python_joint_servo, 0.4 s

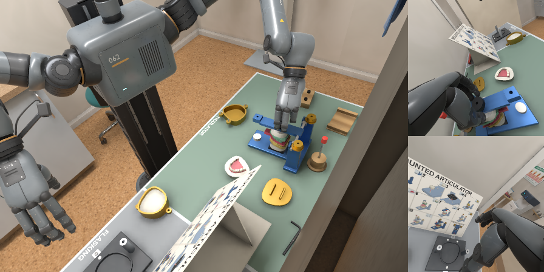R joints 45 131 -40 114 -67 53 -159, 468 -379 310, -1 0 -100, 98 -17 -1, 96, tips 17 -13 122, 29 106 123, 6 107 125, -18 107 121. L joints 107 92 -116 119 123 -33 -30, 533 234 140, 1 -3 -100, -55 84 -3, 36, tips 16 -20 123, 26 -73 124, 6 -73 125, -13 -40 67. Torso joints 662. Base. Camera 888 -260 766, -57 34 -75, 63 77 -14
right.servo_j([0.779, 2.289, -0.695, 1.984, -1.172, 0.925, -2.767])
right.gripper.move(0.096)
right.move_thumb(0.017, -0.013, 0.122)
right.move_index(0.029, 0.106, 0.123)
right.move_middle(0.006, 0.107, 0.125)
right.move_ring(-0.018, 0.107, 0.121)
left.servo_j([1.873, 1.598, -2.017, 2.074, 2.148, -0.572, -0.526])
left.gripper.move(0.036)
left.move_thumb(0.016, -0.020, 0.123)
left.move_index(0.026, -0.073, 0.124)
left.move_middle(0.006, -0.073, 0.125)
left.move_ring(-0.013, -0.040, 0.067)
torso.move(0.662)
base.move(0.000, 0.000, 0.000)

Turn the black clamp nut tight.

right.servo_j([0.778, 2.288, -0.694, 1.983, -1.173, 0.924, -2.766])
left.servo_j([1.933, 1.643, -2.131, 2.200, 1.746, -0.454, -0.019])
left.move_index(0.025, -0.072, 0.124)
